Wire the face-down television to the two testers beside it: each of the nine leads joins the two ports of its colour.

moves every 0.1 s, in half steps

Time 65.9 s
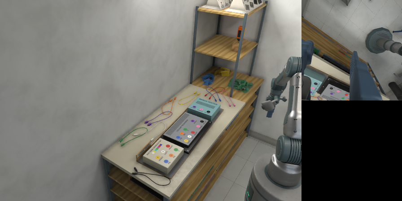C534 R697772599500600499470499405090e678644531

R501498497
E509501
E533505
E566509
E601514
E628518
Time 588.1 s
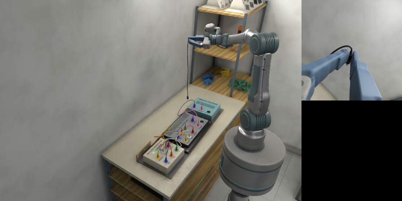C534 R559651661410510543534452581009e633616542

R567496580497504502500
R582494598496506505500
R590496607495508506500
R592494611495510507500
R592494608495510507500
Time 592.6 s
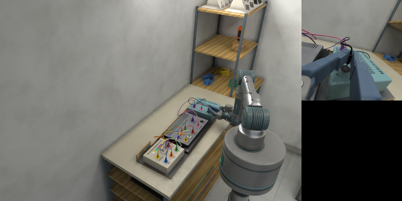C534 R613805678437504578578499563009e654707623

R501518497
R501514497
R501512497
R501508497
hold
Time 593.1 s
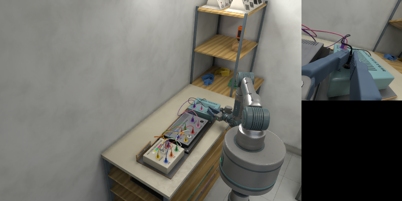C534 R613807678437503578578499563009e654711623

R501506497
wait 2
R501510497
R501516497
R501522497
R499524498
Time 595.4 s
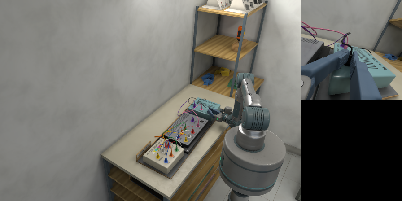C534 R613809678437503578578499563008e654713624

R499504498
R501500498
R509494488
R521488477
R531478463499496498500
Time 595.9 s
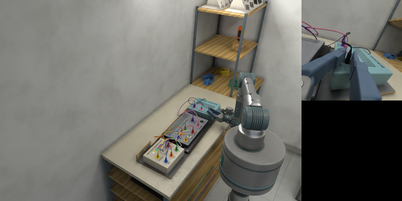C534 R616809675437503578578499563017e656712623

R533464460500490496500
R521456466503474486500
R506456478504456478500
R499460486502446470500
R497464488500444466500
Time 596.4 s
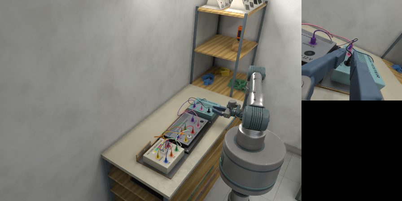C534 R619799669418515555553486583017e667698619

R498468489496446461500
R498472489497448458500
R499472494498452454500
R501474494498454450500
R501474496500458448500
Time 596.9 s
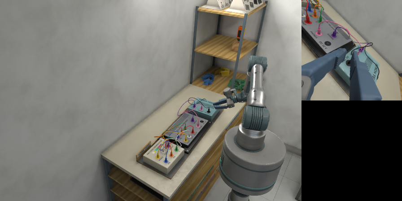C534 R618792668414549517506477597017e663678614

R501474496504462447500
R503474497507464445500
R505472498509464445500
R505472498511466444500
R505472498514466444500
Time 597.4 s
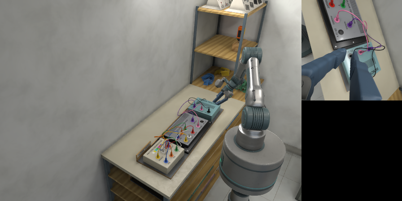C534 R619786667445583499464477590017e649661608

R505470498518468446500
R507468500520470447500
R508460503521478451500
R505450504520490460500
R502436504513516477500
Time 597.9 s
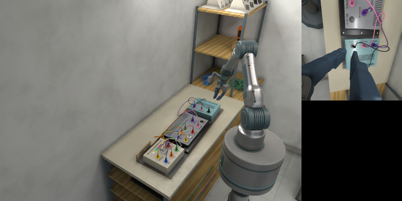C534 R620777669482598508440483578017e635646598

R499424504508542493500
R499418504504558505500
R498420503502562508500
R497432503502554510500
R497446501501542509500
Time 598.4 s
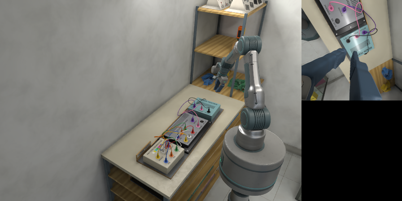C534 R620758670484597519483479596017e633635585

R500468500501524504500
hold
hold
hold
B500499500
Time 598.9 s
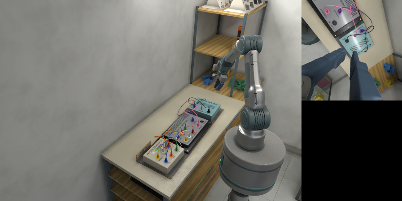C534 R620756671485597520490479597017e633633583

B497492500
B491479500
B485464500
B481452500
B479446500
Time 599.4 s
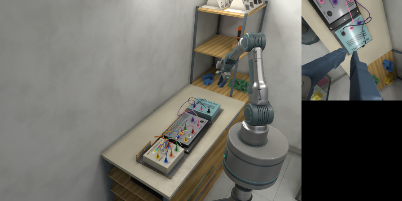C534 R631756684485597520490479597017e642633594

B479447500
B481453501
B485463501
B491478500
hold
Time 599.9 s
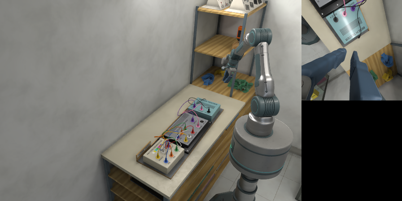C534 R644756699485597519490479597017e657633611

R497496494
hold
hold
hold
hold
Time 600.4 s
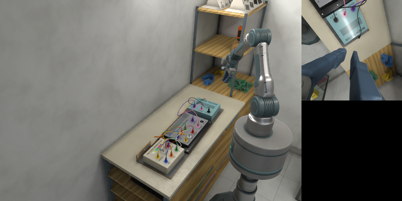C534 R643756699485597520490479597017e657633611

hold
hold
R483510510502492498500
R464526526504482499500
R441554542507468497500
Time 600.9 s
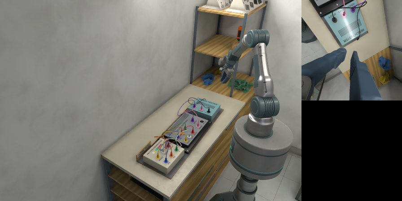C534 R638759702484597520482477596017e655636614

R429576552509458494500
R427596552512450493500
R433608547513448494500
R443614540511450494500
R448612535512456495500
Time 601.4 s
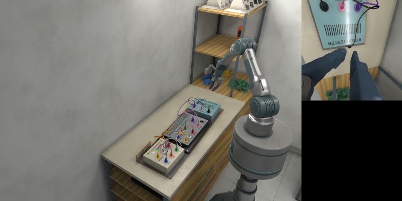C534 R621786715481596520443472577017e646655632

R462592527509470497500
R476566517506484499500
R489532506
R499510499501498501500
R501496499
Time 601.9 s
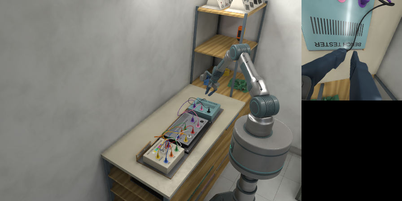C534 R616798718480596521434470569017e643667639

hold
hold
hold
R489514498496502496500
R477530498491504492500
R467544497488506489500
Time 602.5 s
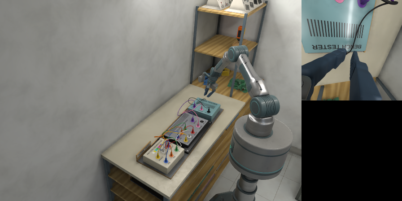C534 R613803718483597518435476572017e640671641

R469546498493506490500
R479544500
R489538501498500499500
R499530502
R499524502
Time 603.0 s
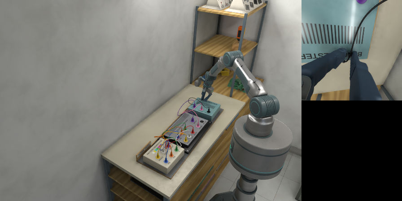C534 R609814719487598514435481574017e635681644

hold
R498502499
hold
R503498497500500500483
R503496497
hold
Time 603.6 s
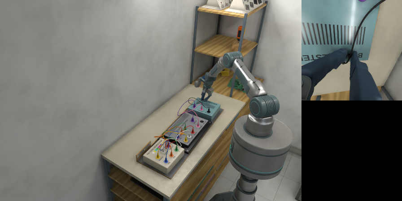C534 R609815719487598515435481573007e635683645

hold
hold
hold
hold
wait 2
R505478504
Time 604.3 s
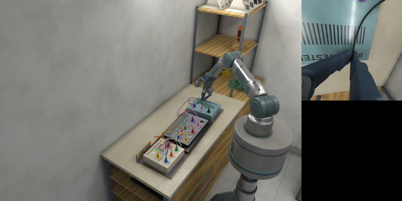C534 R609815719487598514435481574002e635683645

R511458509
R523450525
R537458540
R546474554
R551486558
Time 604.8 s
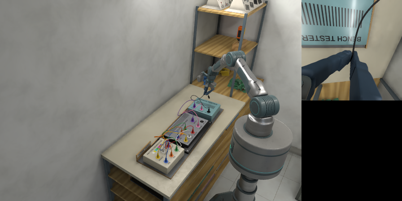C534 R616806729487598514435481574002e640682645

R552496559
R552502559
R550508558
R550514558
R546526551
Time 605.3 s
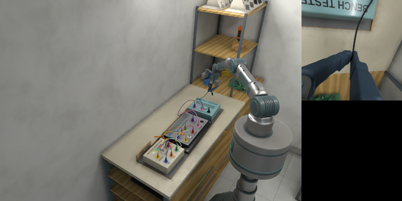C534 R629808745487598514435481574002e647698651

R538538542
R523548523
R510550506
R497544492
R489536482
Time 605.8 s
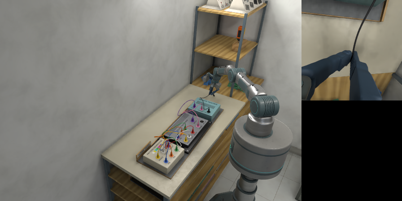C534 R632821749487598514435481573002e650718653

R484528476
R481526473
R478524473
R478524473
R483520477
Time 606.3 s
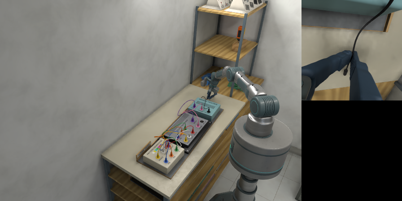C534 R627828743487598515435481573002e647715652

R489516482
R495508490
R498502493
hold
hold
hold
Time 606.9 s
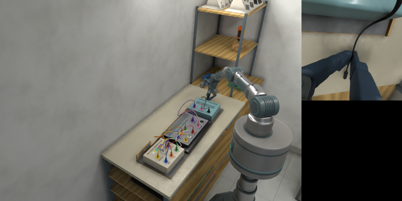C534 R626830742487598515435481573002e646716652

hold
hold
R503494497
hold
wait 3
R501496496500500500513
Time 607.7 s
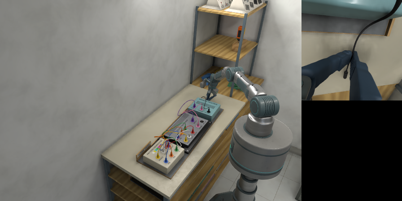C534 R626830742487598515435481573002e646715652

hold
hold
hold
hold
hold
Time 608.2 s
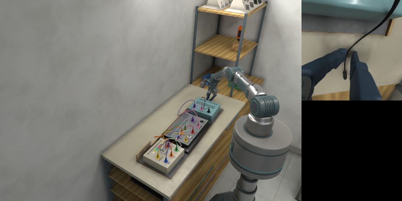C534 R626830742487598514435481573016e646715652

R501494498
R507476501
R516456506502500501500
R531444519507498504500
R546448532510494506500
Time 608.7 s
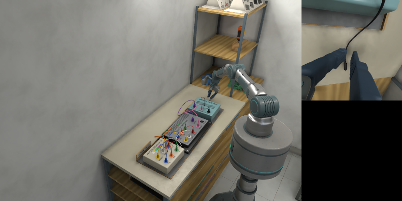C534 R630822745485597517435477572016e648710652

R561462543513490509500
R565474548515488511500
R559488542516490509500
R545492534513492507500
R527494519507494504500
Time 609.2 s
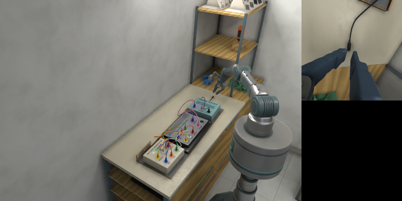C534 R644818756476594526431465563016e659715653

R510496504504498502500
R502496496
hold
hold
R492510488503490497500
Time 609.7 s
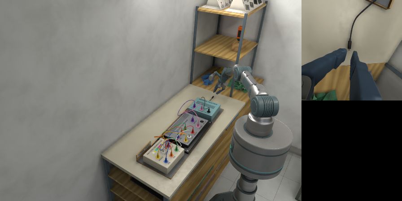C534 R644818757476593527431464562016e660715653

R482526484504482496500
R474540483506478495500
R476544486506482495500
R481540492503488498500
R489532498
